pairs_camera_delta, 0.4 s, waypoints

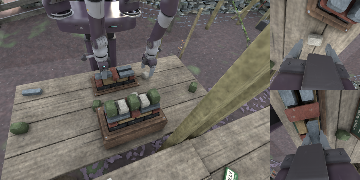R -189 -93 801, -9 61 79, 36 76 -54, 33. L 84 -136 930, -9 60 79, -55 -70 46, 80. Base. Camera 1513, 8 -61 -79

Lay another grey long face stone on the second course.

R: position x=-2 y=+2 z=+2 rotation rx=+0.0 ry=+0.0 rz=+0.0 grip=-10 | L: position x=-1 y=+3 z=+4 | base forward=+0 left=+0 turn_left=+0.0
